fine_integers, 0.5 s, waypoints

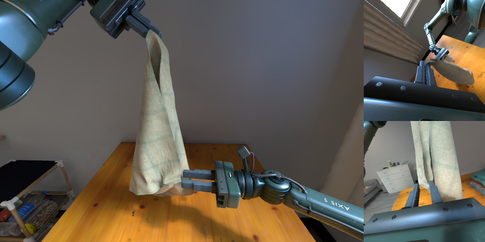R 428 -14 960, 13 99 0, 99 -13 0, 25. L 496 59 1295, -23 -79 -57, -36 62 -70, 2. Base. Head 0 22. Camera 122 0 1245, 93 0 -38, 0 -100 0
42811,-1373,95962,-12992,-11452,-13027,2515,49606,5896,129471,3229,-24790,11919,178,0,0,0,-17,3845

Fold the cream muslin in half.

43172,1289,95948,-13011,-11443,-13027,2515,49639,5914,129507,3244,-24764,11964,286,-12,46,2,-17,3905
